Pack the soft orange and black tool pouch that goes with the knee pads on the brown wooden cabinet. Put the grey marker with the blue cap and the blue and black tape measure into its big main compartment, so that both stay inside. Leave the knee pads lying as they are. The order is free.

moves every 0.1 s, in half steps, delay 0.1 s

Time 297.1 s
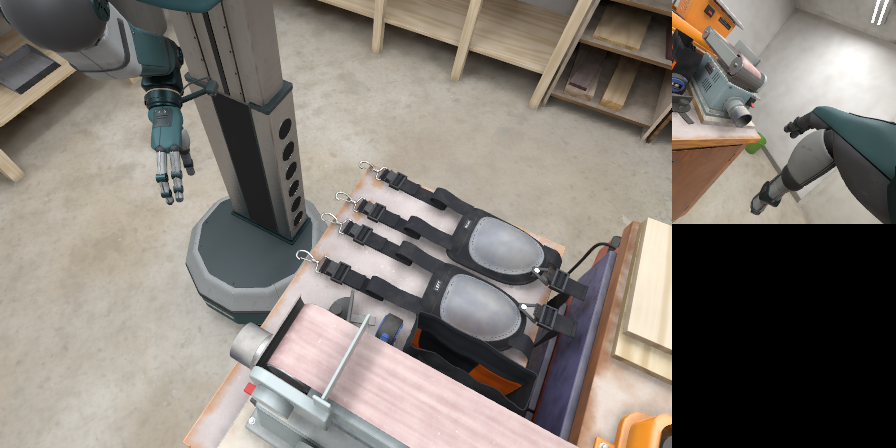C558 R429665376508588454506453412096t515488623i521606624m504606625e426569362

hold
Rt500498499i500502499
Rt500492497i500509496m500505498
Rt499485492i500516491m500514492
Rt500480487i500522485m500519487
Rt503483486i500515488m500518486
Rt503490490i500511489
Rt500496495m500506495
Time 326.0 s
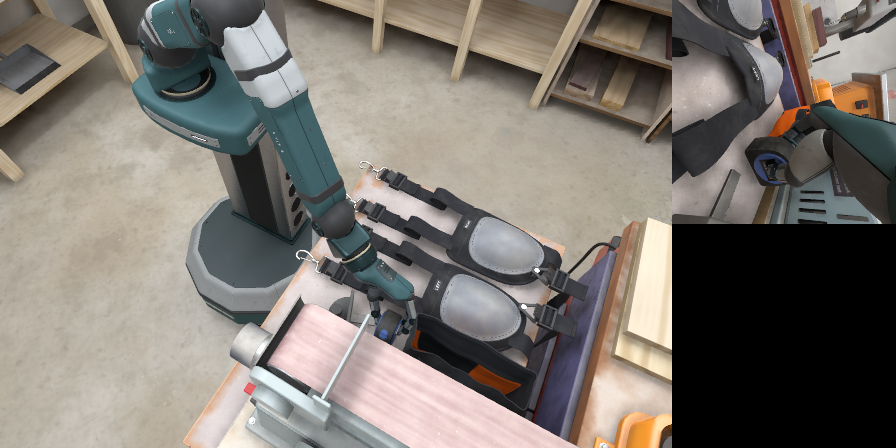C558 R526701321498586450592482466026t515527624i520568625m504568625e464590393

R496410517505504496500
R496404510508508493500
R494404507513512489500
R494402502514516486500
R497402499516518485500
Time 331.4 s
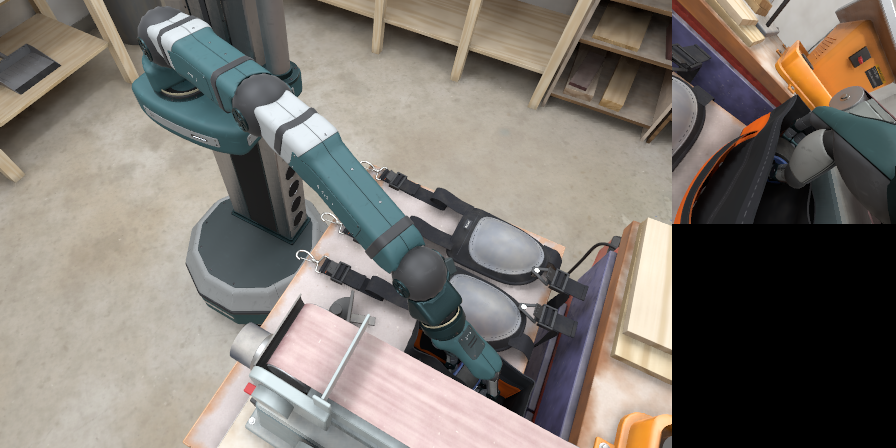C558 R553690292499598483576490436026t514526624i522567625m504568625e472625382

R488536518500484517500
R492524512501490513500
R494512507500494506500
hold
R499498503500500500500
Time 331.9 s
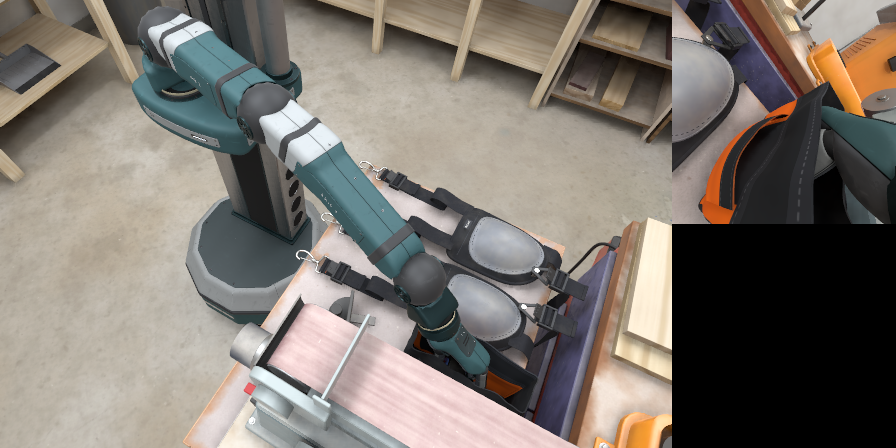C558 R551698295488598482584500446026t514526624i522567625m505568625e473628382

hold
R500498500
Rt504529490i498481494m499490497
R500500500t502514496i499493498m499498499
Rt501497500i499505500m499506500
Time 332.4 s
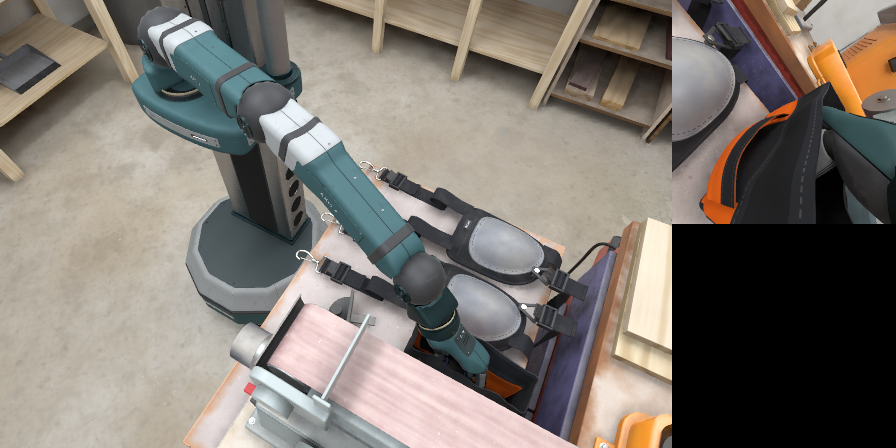C558 R551698295488598482584500446027t514526624i522567625m505568625e473628382

Rt500492500i500508500m500508500
Rt500491500i500508500m500508500
Rt500492500i500505500m500504500
Rt500497500i500501500m500501500
Rt500500501
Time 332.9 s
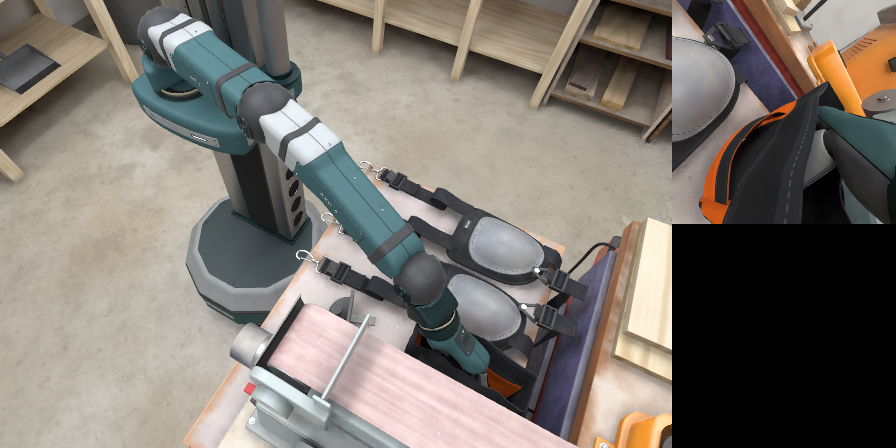C558 R551698295488598482584500446044t515518624i521576625m504576625e473628382

R498488501t500501500
R501472502
R501452504
R502440506
R501428508
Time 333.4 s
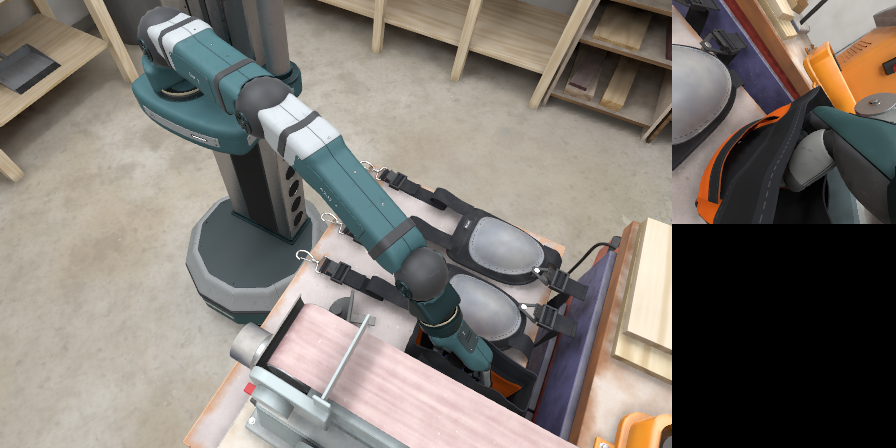C558 R551693296488598482584500446043t515518624i521576625m504576625e473625383

R501426513500498500500t500498500i500501500m500501500
R497422519t500487500i500513500m500513500
R491418525
R485414532
R481414540501498502500i500503500m500503500
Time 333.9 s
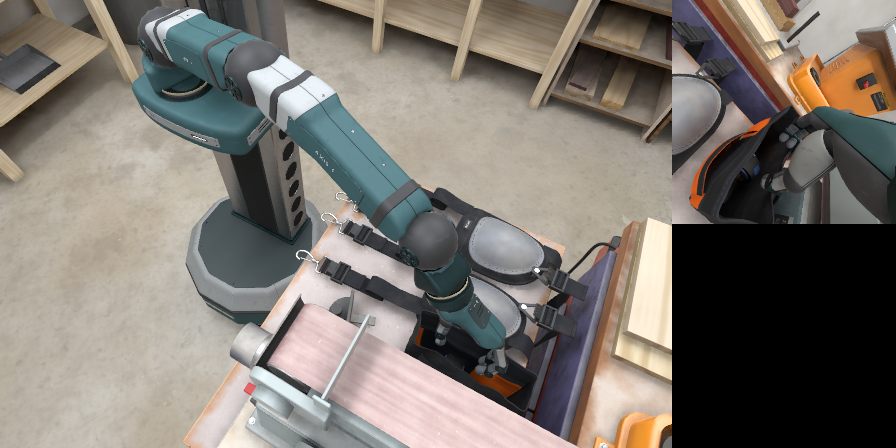C558 R550674299489598482585500447062t515509625i521586625m504586625e471609386

R480416542t500499500
R480420542501498502500
R484434535
R489452526
R494472513500500500500
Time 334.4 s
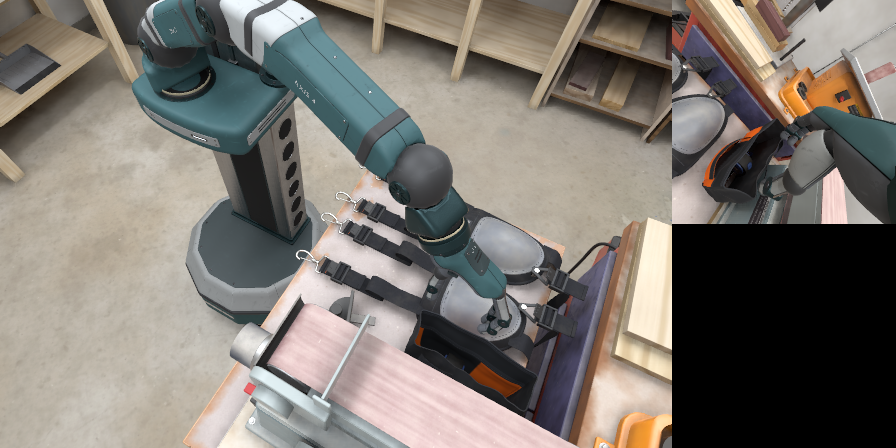C558 R546653310489598481586500449069t515505624i521589625m504589625e465589395

R498488505
hold
hold
hold
hold
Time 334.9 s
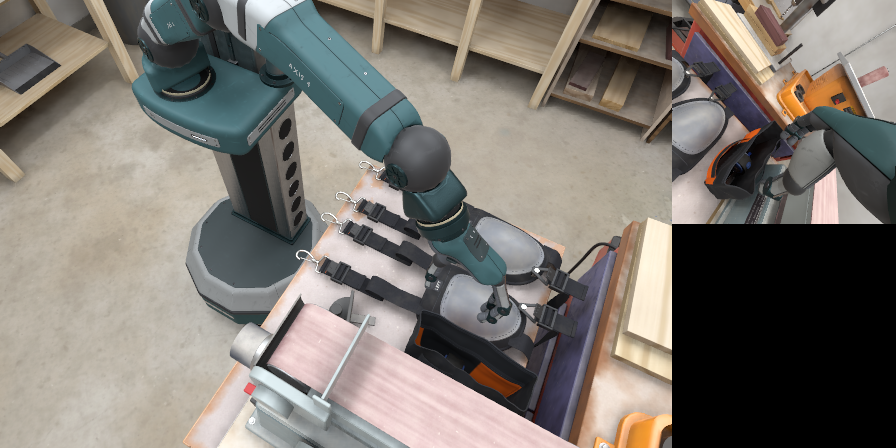C558 R545650311489598481586500449069t515505624i521589625m504589625e464586397

hold
hold
hold
hold
hold
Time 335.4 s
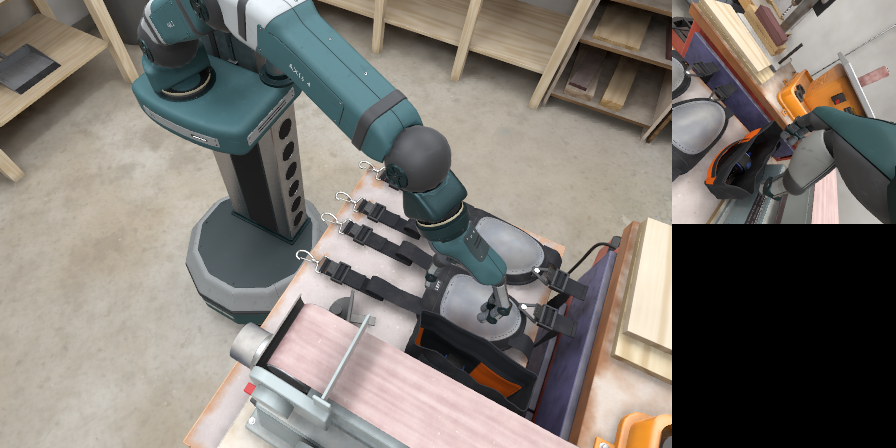C558 R545650311489598482586500449069t515505624i521589625m504589625e464586397

done
